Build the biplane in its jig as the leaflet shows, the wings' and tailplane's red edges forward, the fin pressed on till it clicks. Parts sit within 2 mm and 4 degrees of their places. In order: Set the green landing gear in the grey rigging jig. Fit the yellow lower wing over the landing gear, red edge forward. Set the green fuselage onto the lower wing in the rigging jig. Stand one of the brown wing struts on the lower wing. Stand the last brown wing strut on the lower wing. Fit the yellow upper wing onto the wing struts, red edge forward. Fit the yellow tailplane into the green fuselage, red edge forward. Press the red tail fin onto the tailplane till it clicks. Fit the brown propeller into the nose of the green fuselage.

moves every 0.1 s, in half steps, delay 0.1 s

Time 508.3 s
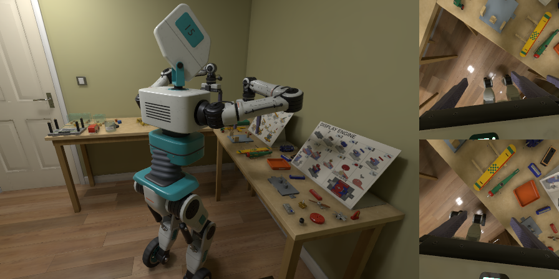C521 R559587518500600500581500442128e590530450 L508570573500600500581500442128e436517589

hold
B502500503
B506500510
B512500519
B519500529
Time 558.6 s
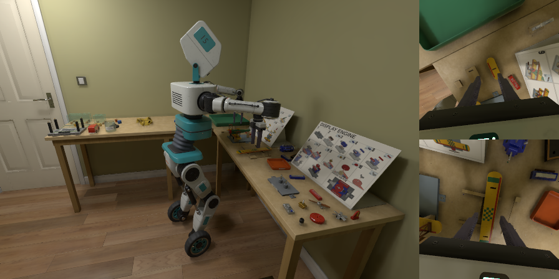C521 R585626556500600500530500405063e580547481 L570621669500600500600500505050e497545681

L517526530502466499500
L509526516500480500500
L505520506
hold
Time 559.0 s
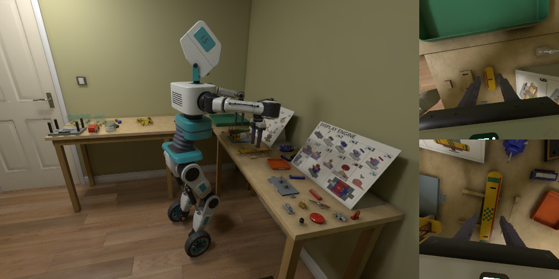C521 R585626556500600500530500405063e580547481 L573626673499600500597501523050e499548679

L500502500502500499500
hold
hold
R500508500
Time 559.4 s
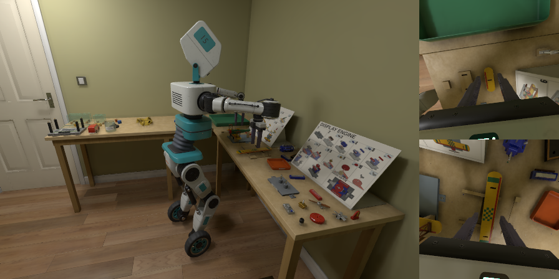C521 R585626556500600500530500405063e580547481 L573627673500600500597500523050e499548679

R500520500
R500534500e502506503
R500542500e503506508
R499536498e502508506
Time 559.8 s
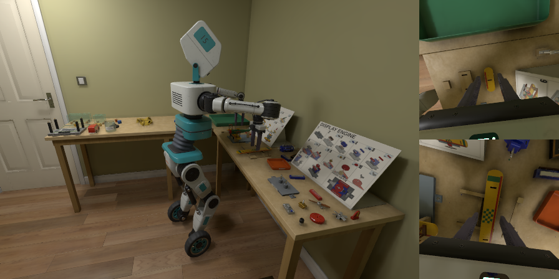C521 R585633556500600500530500405063e581548482 L573626673500600500597500523050e499548679

R500524500e501508502
R500512500e500504500
Re499506498
hold
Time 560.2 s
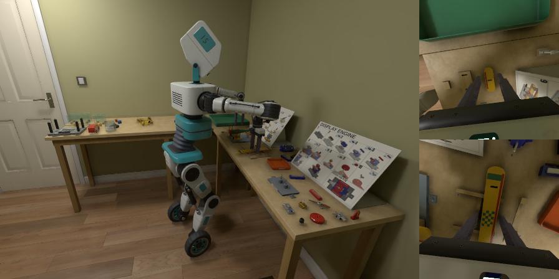C521 R585636555500600500530500405063e581550483 L573626673500600500597500523050e499547679

R500500500500500500471
hold
hold
hold
hold
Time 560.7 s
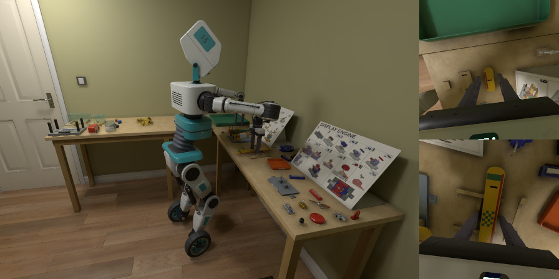C521 R585636555500600500530500405049e581550483 L573627673500600500597500523050e499547679

hold
hold
hold
R500488500
R500472500
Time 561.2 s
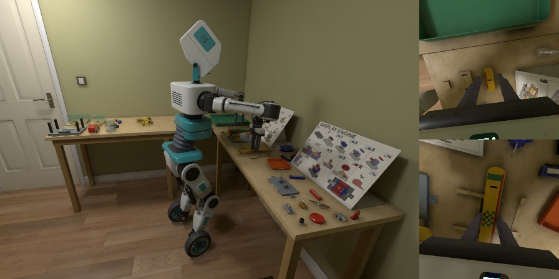C521 R585635555500600500530500405043e581550483 L573627673500600500597500523050e499547679

R500448500
R498426501500502500500
R494410509500508500500
R488408521500518500500e506460521
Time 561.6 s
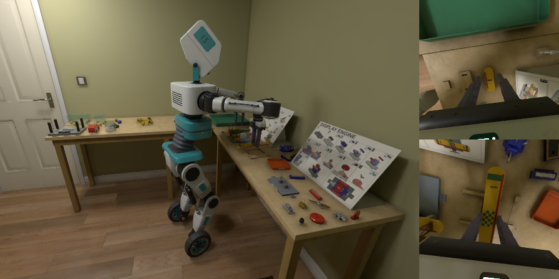C521 R585620556500600501528501404043e580545481 L573626673500600500597500523050e499547679

R478430541498532501500
R469458558498546501500
R464480572500556500500
R462490579502562499500
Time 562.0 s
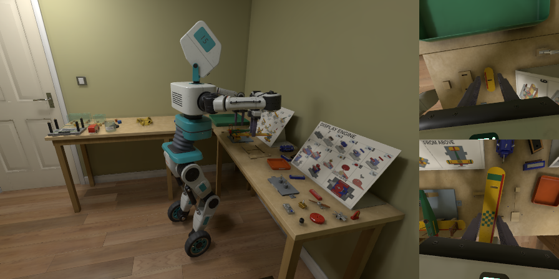C521 R579609568500600500495500400043e584539494 L573626673500600500597500523050e499548679

R459496578503566500500
R457496580503566500500
R459494581501566502500e506484588
R459494581500566500500e500482590
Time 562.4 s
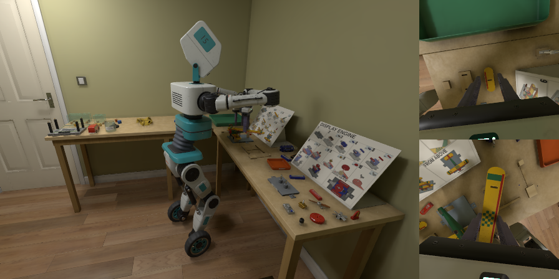C521 R569608586500600500447500415043e587536513 L573626673500600500597500523050e499548679

R460494580502566499500e493486588
R459494578503566500500e488490584
R461494577503564500500
R463496570502558499500
